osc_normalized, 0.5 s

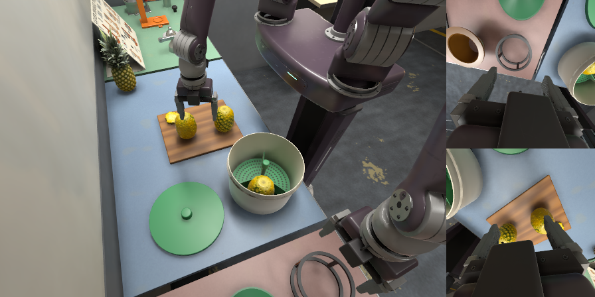R 414 -9 988, 0 1 -100, 89 -46 -1, 92. L 302 503 1031, 0 0 -100, 0 -100 0, 94. Base. Camera 552 494 1496, -25 -55 -80, -91 41 0

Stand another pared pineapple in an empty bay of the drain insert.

[0.173, -0.505, -0.117, -0.004, 0.004, 0.067, -0.96, 0.002, -0.002, 0.001, 0.000, 0.000, 0.000, -1.00, 0.000, 0.000, 0.000]
